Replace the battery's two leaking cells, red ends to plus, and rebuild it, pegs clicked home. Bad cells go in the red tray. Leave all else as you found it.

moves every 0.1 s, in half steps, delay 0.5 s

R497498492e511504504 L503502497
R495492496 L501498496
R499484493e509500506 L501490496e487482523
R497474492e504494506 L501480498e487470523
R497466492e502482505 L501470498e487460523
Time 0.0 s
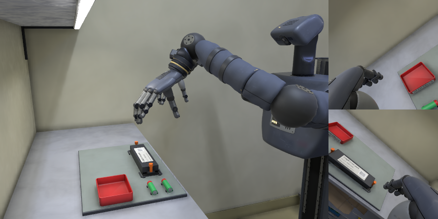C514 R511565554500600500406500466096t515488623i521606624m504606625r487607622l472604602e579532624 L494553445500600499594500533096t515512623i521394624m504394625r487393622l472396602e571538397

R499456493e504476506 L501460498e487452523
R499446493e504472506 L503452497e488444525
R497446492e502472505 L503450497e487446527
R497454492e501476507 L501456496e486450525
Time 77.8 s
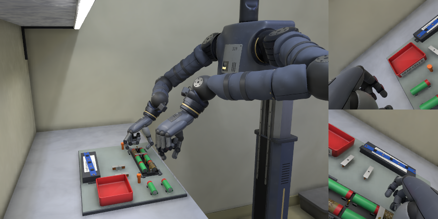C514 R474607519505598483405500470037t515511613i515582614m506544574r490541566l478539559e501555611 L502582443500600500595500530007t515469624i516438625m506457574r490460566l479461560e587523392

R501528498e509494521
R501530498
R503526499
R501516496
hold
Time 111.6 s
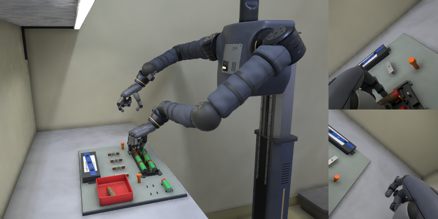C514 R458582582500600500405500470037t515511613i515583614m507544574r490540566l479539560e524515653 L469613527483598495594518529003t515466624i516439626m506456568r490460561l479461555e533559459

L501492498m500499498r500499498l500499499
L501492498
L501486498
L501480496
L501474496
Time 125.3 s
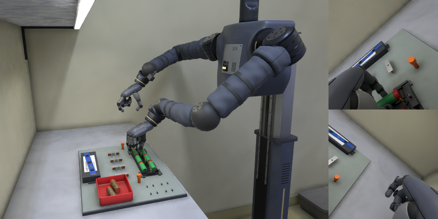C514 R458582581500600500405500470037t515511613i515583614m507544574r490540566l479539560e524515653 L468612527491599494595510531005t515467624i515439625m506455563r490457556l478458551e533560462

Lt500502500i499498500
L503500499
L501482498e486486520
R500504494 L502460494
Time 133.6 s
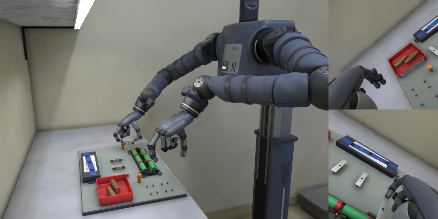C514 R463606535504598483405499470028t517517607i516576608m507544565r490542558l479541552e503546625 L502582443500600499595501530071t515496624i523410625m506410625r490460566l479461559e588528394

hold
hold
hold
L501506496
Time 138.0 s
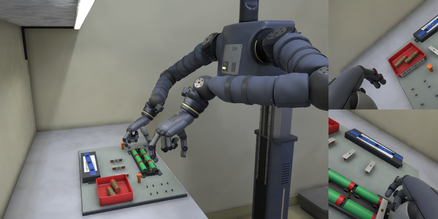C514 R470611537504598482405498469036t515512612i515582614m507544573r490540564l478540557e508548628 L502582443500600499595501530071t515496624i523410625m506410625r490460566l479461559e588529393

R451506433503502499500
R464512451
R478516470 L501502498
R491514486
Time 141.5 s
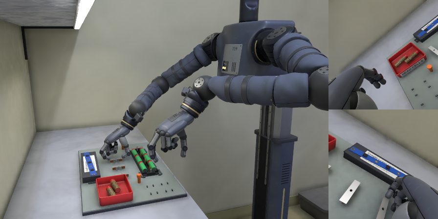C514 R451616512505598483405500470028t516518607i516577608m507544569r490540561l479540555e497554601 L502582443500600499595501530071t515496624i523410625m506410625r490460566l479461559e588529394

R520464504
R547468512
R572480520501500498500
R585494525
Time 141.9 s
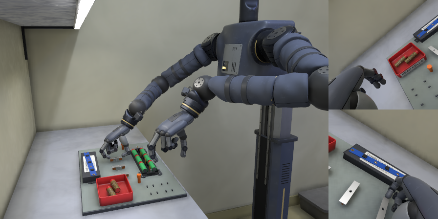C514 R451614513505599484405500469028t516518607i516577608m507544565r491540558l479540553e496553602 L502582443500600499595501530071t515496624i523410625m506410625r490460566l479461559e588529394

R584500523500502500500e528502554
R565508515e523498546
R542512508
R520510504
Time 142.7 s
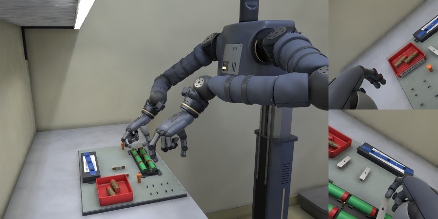C514 R473606519504598483404499471028t516518607i516577608m507545564r490541557l478541552e500553613 L502582443500600499595501530071t515496624i523410625m506410625r490460566l479461559e588529394

R501502496495498502500
R501504498496498505500
R501506498
hold
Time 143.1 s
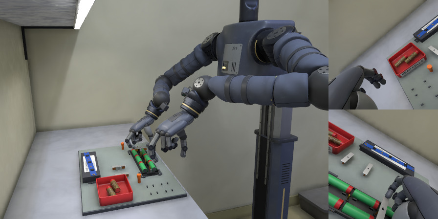C514 R475607520505598483404500471028t516518607i516577608m507545564r490541557l478541552e501553613 L502582443500600499595501530071t515496624i523410625m506410625r490460566l479461559e588528394

R501508496
R501508496
R501508498
R501506498
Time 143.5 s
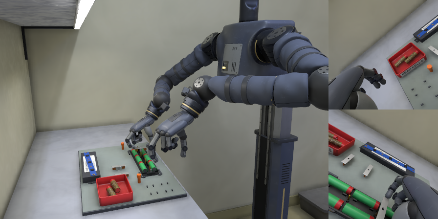C514 R475607520503598481405497469028t516518607i516577608m507545564r490541557l478541552e502554615 L502582443500600499595501530071t515496624i523410625m506410625r490460566l479461559e588529394

R501508498
R501510496
R501510496
R501512498
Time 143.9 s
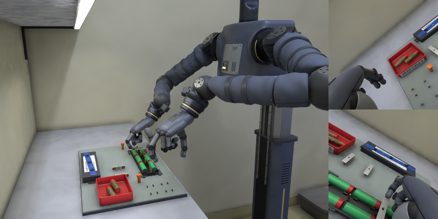C514 R475609520503598481405497469028t516518607i516577608m507545564r490541557l478541552e503554615 L502582443500600499595501530071t515496624i523410625m506410625r490460566l479461559e588529394

R501514498
R501514498
R501514498
R501512498
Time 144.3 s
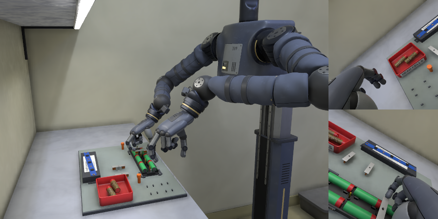C514 R475610520503598481405497469028t516518607i516577608m507545564r490541557l478541552e503555615 L502582443500600499595501530071t515496624i523410625m506410625r490460566l479461559e588529394

hold
hold
Rr500501500
Rt500502500i500498500
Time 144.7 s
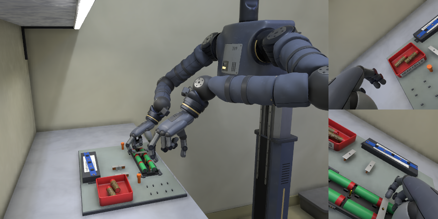C514 R475613520503598481405497469028t516518607i516577608m507545564r490541557l478541552e504555614 L502582443500600499595501530071t515496624i523410625m506410625r490460566l479461559e588529394

Rt500499500i500501500r500499500
Rt500498500i500502500r500499500
Rt499497501i499503502
Rt499495505i499505506m500499504r500500502l500499501
Rm500499507r500498503l501497503
Rm500499507r500499506l500498505
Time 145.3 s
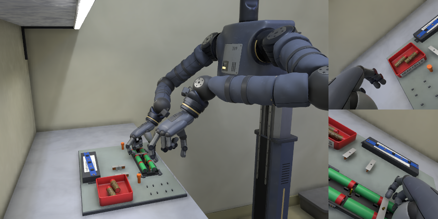C514 R475614520503598481405497469028t516518607i516577608m507545564r490542557l478541552e504556614 L502582443500600499595501530071t515496624i523410625m506410625r490460566l479461559e588529394

Rt500499501m500500506l500500504
R500490496t500499501l500500503
R499472493r500500502
R487466480r500500502l501500502
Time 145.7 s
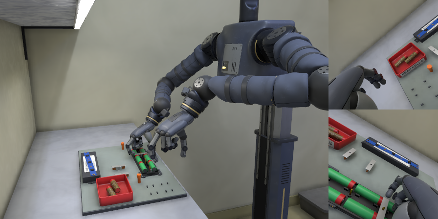C514 R475613520503598481405497469033t516515609i515580610m507545565r490541558l478541552e504556614 L502582443500600499595501530071t515496624i523410625m506410625r490460566l479461559e588529394

R470476458
R454488438503502499500m500500501l500500502e471490460
R445496426503502497500l500500501e468490446
R444502424503500497500e474492442
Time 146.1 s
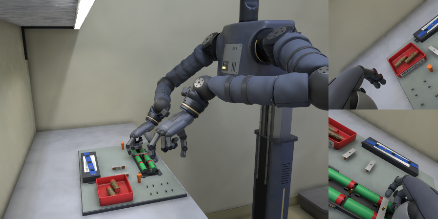C514 R475612520503598481405497469036t515512612i515583614m507544573r490540563l478539557e504556614 L502582443500600499595501530071t515496624i523410625m506410625r490460566l479461559e588529394

R448504430503500497500e481494445
R460510445e488496459
R474516464
R488514480
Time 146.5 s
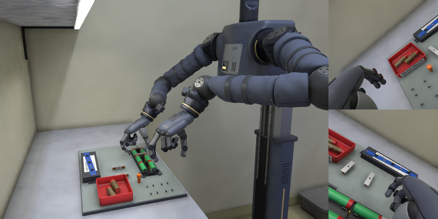C514 R469607512504598481405498470037t515511613i515583614m507544574r490540565l479539559e499554606 L502582443500600499595501530071t515496624i523410625m506410625r490460566l479461559e588529394

R497508492
hold
hold
R501506498
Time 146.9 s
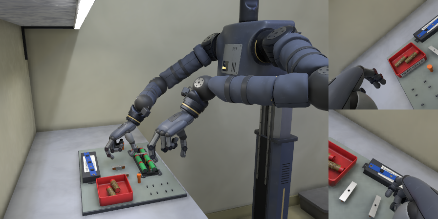C514 R458607498506598484405501470037t515511613i515583614m507544574r490540565l479539559e494554590 L502582443500600499595501530071t515496624i523410625m506410625r490460566l479461559e588529394

R499518497
R499528497
R500530500
R500528500
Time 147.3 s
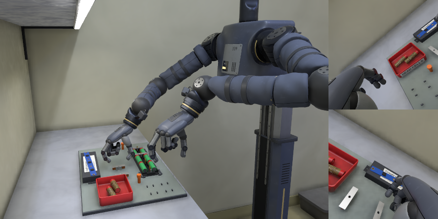C514 R456609495506598483405500470037t515511613i515583614m507544574r490540565l479539559e494554587 L502582443500600499595501530071t515496624i523410625m506410625r490460566l479461559e588529394

R501518498
hold
hold
Rt501504495i501496494
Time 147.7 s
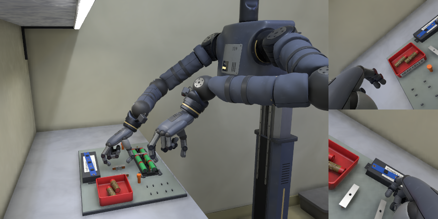C514 R456613495506598483405500470037t515511613i515583614m507544574r490540565l479539559e494555587 L502582443500600499595501530071t515496624i523410625m506410625r490460566l479461559e588529394

Rt501505494i501495494
Ri501495495
Rt500504498i500496499
Rt500505499i500495500
Ri500495500
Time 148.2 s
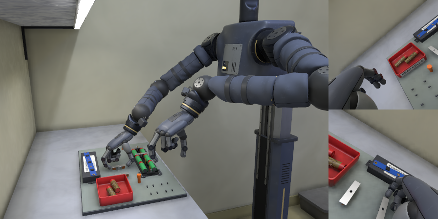C514 R456616495506598483405500470037t515511613i515582613m507544574r490540565l479539559e495557586 L502582443500600499595501530071t515496624i523410625m506410625r490460566l479461559e588529394

Rt500502500i500498499m500500499
R501504498t500504499i501495498m500500497r500501498l500500498
Rr500500497l501500497
Rt500505498m500500497r500500497
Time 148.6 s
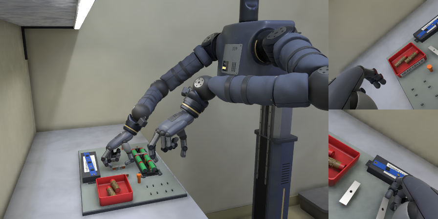C514 R456615495506598483405500470028t516517607i516576608m507544574r490540565l479539559e495557586 L502582443500600499595501530071t515496624i523410625m506410625r490460566l479461559e588529394

Rt500505499m500500497r500500497l501501497
hold
Rm500500497r500500497l500500498
Rm500500497r500501497l500500498
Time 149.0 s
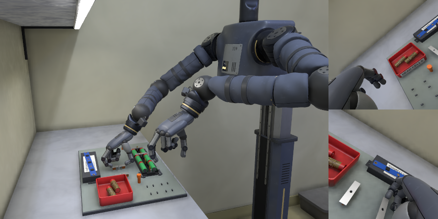C514 R456615495506598483405500470028t516517607i516576608m507544572r490540564l478539558e495557586 L502582443500600499595501530071t515496624i523410625m506410625r490460566l479461559e588529394

hold
Rm500500497l500501498
R499504497
Rm500501498r500501499l500501499
hold
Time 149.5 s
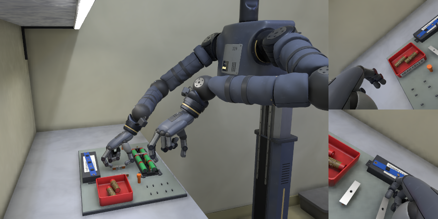C514 R456615495506598483405500470028t516517607i516577608m507544569r490540561l479540555e495557586 L502582443500600499595501530071t515496624i523410625m506410625r490460566l479461559e588529394

hold
R501500498
R501496498
R499490497
R501486498
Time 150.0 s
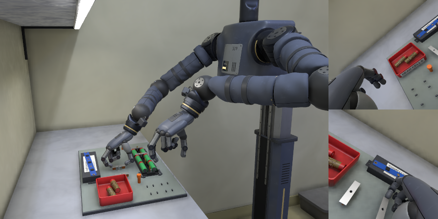C514 R456615495506598483405500470028t516517607i516576608m507544564r490541558l478541552e495557586 L502582443500600499595501530071t515496624i523410625m506410625r490460566l479461559e588529394

R510474502
R522464504e494484536
R547468512e499490545
R572480520e511502554
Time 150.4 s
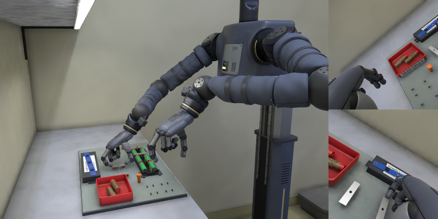C514 R456615495506598483405500470028t516517607i516576608m507545564r490542558l478541552e495557587 L502582443500600499595501530071t515496624i523410625m506410625r490460566l479461559e588529394

R584494523e519510555
R584502523e521512549
R564508517e520512542
R541510510e514508534
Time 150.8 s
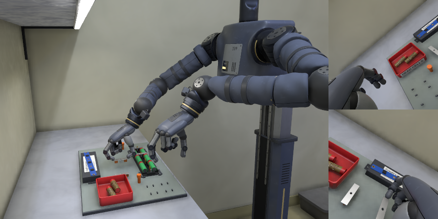C514 R459608496505598483405500470028t516517607i516576608m507545564r490542558l478541552e494555589 L502582443500600499595501530071t515496624i523410625m506410625r490460566l479461559e588529394

R522508504e508500529
hold
hold
hold
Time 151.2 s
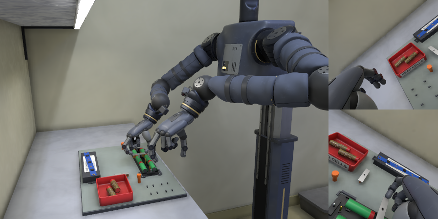C514 R477606502505598483405500470028t516517607i516576608m507545564r490542558l478541552e497557595 L502582443500600499595501530071t515496624i523410625m506410625r490460566l479461559e588529394

R500502496499500502500
R500504496497500503500
R501506498497498503500
R501506498
R501506498
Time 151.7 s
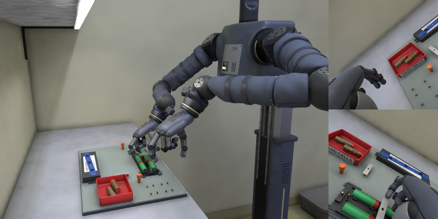C514 R480607503506598483405500470028t516517607i516576608m507545564r490542558l478541552e499559597 L502582443500600499595501530071t515496624i523410625m506410625r490460566l479461559e588529393

R501508498
R501508498
R501506498
R501506498
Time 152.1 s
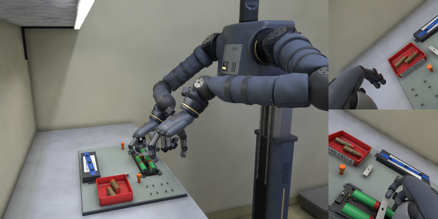C514 R480608503504598482405498469028t516517607i516576608m507545564r490542558l478541552e499559598 L502582443500600499595501530071t515496624i523410625m506410625r490460566l479461559e588529393

R499508497
R500510496
R501512496
R501514498
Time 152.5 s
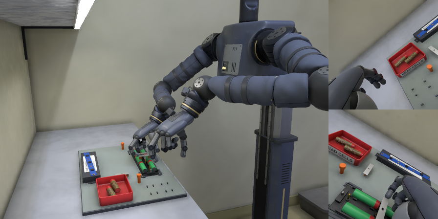C514 R480609503504598482405498469028t516517607i516576608m507545564r490542558l478541552e500559598 L502582443500600499595501530071t515496624i523410625m506410625r490460566l479461559e588529393

R501514498
R501514498
R501514498
R501512498
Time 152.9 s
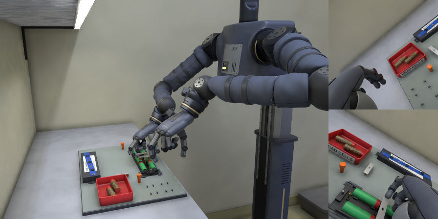C514 R480610503504598482405498469028t516517607i516576608m507545564r490542558l478541552e500560598 L502582443500600499595501530071t515496624i523410625m506410625r490460566l479461559e588529393

hold
hold
hold
Rt500502499i501497499
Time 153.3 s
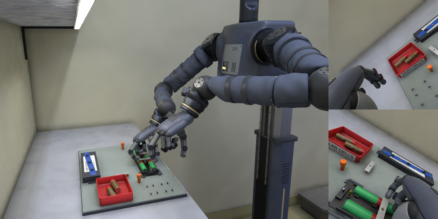C514 R480612503504598482405498469028t516517607i516576608m507545564r490542558l478541552e501561598 L502582443500600499595501530071t515496624i523410625m506410625r490460566l479461559e588529393

Rt500499500i500501500
Rt500498500i500502500
Rt499496502i499503502
Rt499494506i499505506m500499503r500500502l500500502
Rt499496505i499504505m500499506r500498503l500500503
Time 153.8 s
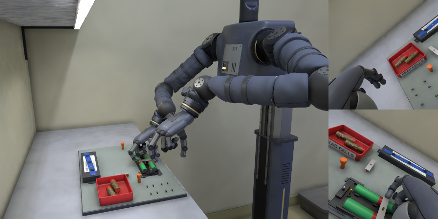C514 R480613503504598482405498469028t516517607i516576608m507545564r490542558l478541552e501561598 L502582443500600499595501530071t515496624i523410625m506410625r490460566l479461559e588529393

Rm500500506r500499506l500499503
Rm500500506l500500503
R500490496m500500504r500500504l501498503
R499472493m500499503l501498503
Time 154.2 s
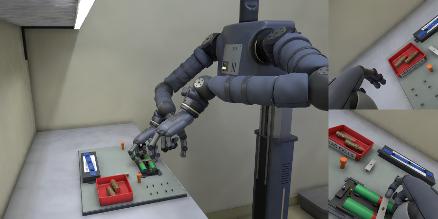C514 R480614503504598482405498469031t516515607i516578608m507545564r490542558l478541552e501561598 L502582443500600499595501530071t515496624i523410625m506410625r490460566l479461559e588529393

R487466480r500500502l501499503
R470476458e479480483
R454488438503502499500e476480462
R445496426e481484449
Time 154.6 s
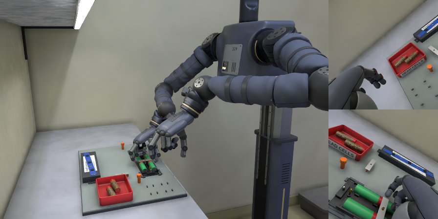C514 R480614503504598482405498469037t515511612i515582613m507544571r490540563l478540556e501561598 L502582443500600499595501530071t515496624i523410625m506410625r490460566l479461559e588529393

R444502426503502499500e487488447
R448506430503502499500e488488448
R460510445
R474516464
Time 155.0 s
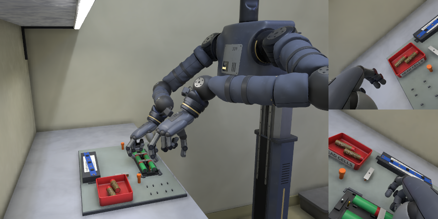C514 R477607499504598482405498469036t515511612i515582613m507543574r490540566l479539559e498559594 L502582443500600499595501530071t515496624i523410625m506410625r490460566l479461559e588529393

R486516481
R495508491
hold
hold
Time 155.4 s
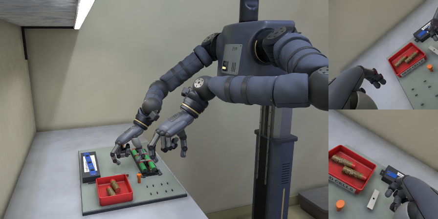C514 R465607483505599484404500470036t515511612i515582613m507543574r490540566l479539560e495556577 L502582443500600499595500530071t515496624i523410625m506410625r490460566l479461559e588529394

R501516498
R499530497
R501532498
R501528498
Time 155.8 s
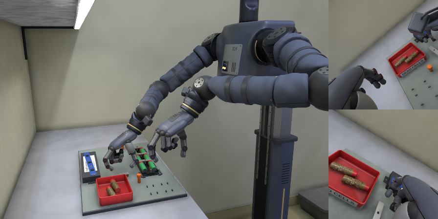C514 R461609478505599484404500471036t515511612i515582613m507543574r490540566l479539560e495556571 L502582443500600499595501530071t515496624i523410625m506410625r490460566l479461559e588529394

R501518498
hold
hold
Rt500504495i500496494
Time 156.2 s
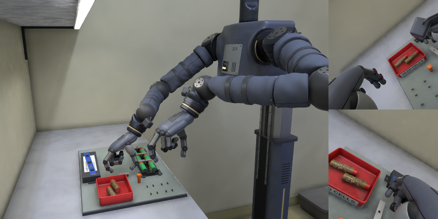C514 R461612478505599484404500471036t515511612i515582613m507543574r490540566l479539560e496557571 L502582443500600499595501530071t515496624i523410625m506410625r490460566l479461559e588529394

Rt501505494i501495494
Ri501495496
Rt501504498i501496499
Rt500505499i500495500
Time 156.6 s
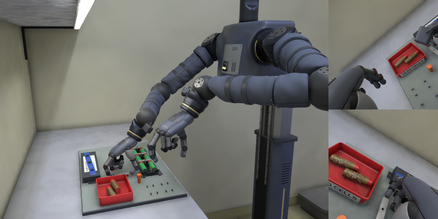C514 R461616479505599483404500471036t515511612i515582613m507543574r490540566l479539560e497558571 L502582443500600499595501530071t515496624i523410625m506410625r490460566l479461559e588529394

Rt500503500i500499500
Ri500497499r500500499l500500499
Rt500504499i501495498m500500497r500500497l500500497
hold
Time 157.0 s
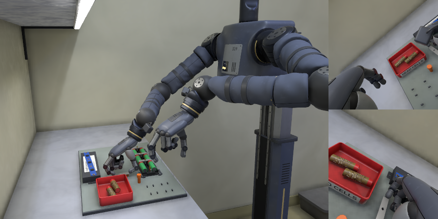C514 R461616479505599483404500471029t516516607i516577608m507543574r490540566l479539560e497558571 L502582443500600499595501530071t515496624i523410625m506410625r490460566l479461559e588529394

Rt500505499m500500497r500500497
Rm500500497r500500497l501500498
hold
Rm500500497r500500497l500501498
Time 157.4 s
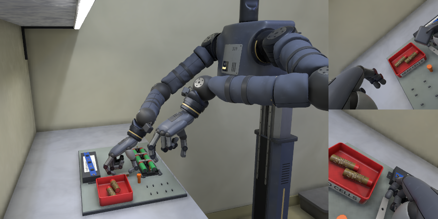C514 R461616479505599483404500471028t516517607i516576608m507543574r490541565l479539559e497558571 L502582443500600499595501530071t515496624i523410625m506410625r490460566l479461559e588529394

Rm500500497r500500497l500500498
R499498497
R499494497m500501498r499501498l500501498
R500490496
R503486497
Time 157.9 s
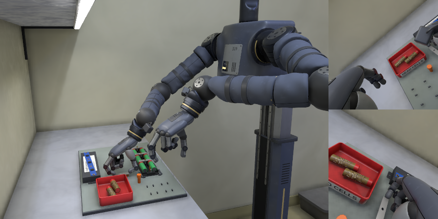C514 R461616479505599483404500471027t516517607i516576608m507543569r491540561l479539555e497558571 L502582443500600499595501530071t515496624i523410625m506410625r490460566l479461559e588529394

R509474499
R520464504e488488536
R547470512e492494546
R572482520
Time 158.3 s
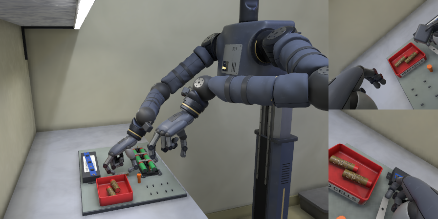C514 R461614479505599484404500471028t516517607i516576608m507544566r490541558l479540553e497558571 L502582443500600499595501530071t515496624i523410625m506410625r490460566l479461559e588529394

R584494523
R582502522
R566508518
R543510511e506506535
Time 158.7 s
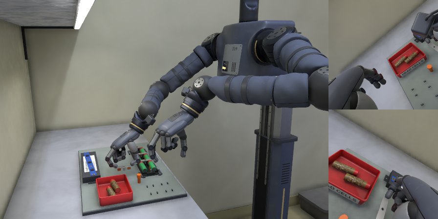C514 R464608480504598483404499471028t516517607i516576608m507544565r490541558l478541552e495556572 L502582443500600499595501530071t515496624i523410625m506410625r490460566l479461559e588529394

R521508502
hold
R501504496501498498500
hold
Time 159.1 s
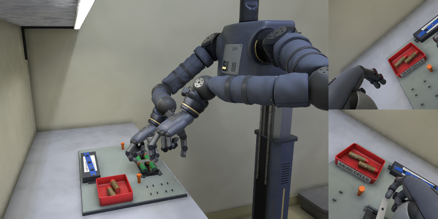C514 R482606485504598483404499471028t516517607i516576608m507544565r490541558l478541552e498560578 L502582443500600499595501530071t515496624i523410625m506410625r490460566l479461559e588529394

hold
hold
R498502499497502501500
R498504499496502500500
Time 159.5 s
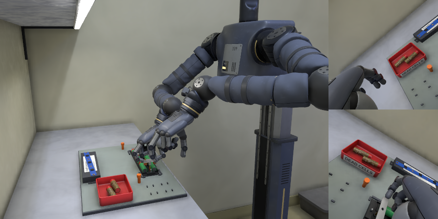C514 R486607486505599483404500471028t516517607i516576608m507544565r490541558l478541552e499561579 L502582443500600499595501530071t515496624i523410625m506410625r490460566l479461559e588529394

R500506500
R501508498
hold
R500506496
R499508497
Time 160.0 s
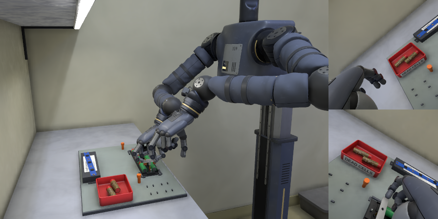C514 R486607486505598482404499471028t516517607i516576608m507544565r490541558l478541552e499561580 L502582443500600499595501530071t515496624i523410625m506410625r490460566l479461559e588529394

R501508498
R501508498
R501510498
R501512498
